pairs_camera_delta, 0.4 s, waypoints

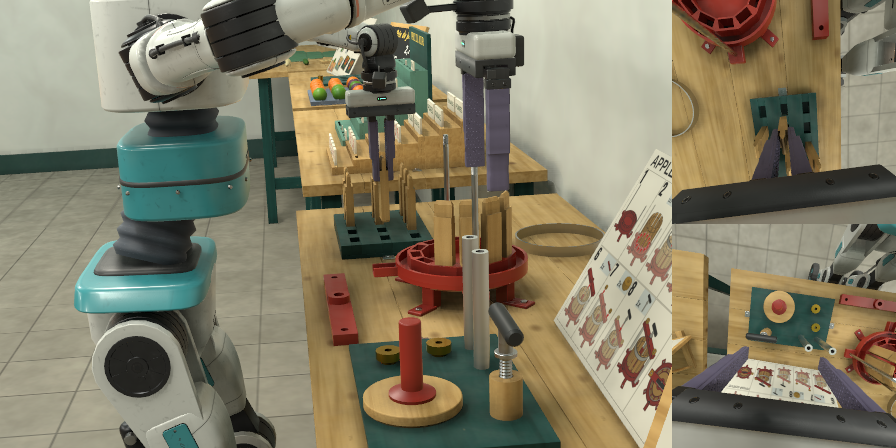R 183 -68 1183, 6 96 26, -5 -26 96, 128. L 92 -98 1903, 5 96 26, -99 8 -9, 15. Base. Camera 554, -5 -96 -26

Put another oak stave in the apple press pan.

R: position x=+0 y=+0 z=+0 | L: position x=+19 y=-9 z=-144 rotation rx=-0.7 ry=-10.8 rz=-3.0 grip=-15 | base forward=+0 left=+0 turn_left=+0.0
